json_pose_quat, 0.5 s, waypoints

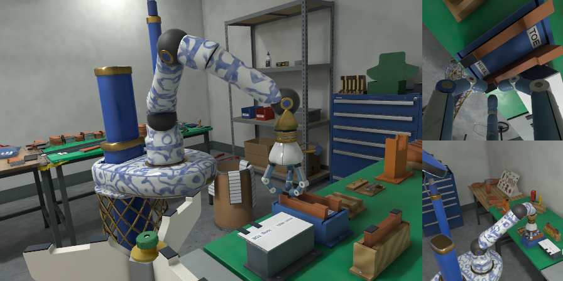R 538 -58 96, 0 0 -100, 12 -99 0, 22, tips 0 -18 132, 16 10 133, -17 9 132. Base. Camera 787 -804 431, -53 82 -22, 85 53 -8
{"arm": {"position": [0.538, -0.058, 0.096], "rotation": [0.000, -0.998, -0.060, 0.002], "gripper": 0.022, "thumb": [0.000, -0.018, 0.132], "index": [0.016, 0.010, 0.133], "middle": [-0.017, 0.009, 0.132]}, "base": [0.000, 0.000, 0.000]}

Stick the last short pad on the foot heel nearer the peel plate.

{"arm": {"position": [0.532, -0.057, 0.099], "gripper": 0.005, "thumb": [0.000, -0.010, 0.132], "index": [0.008, 0.005, 0.133], "middle": [-0.009, 0.006, 0.133]}}
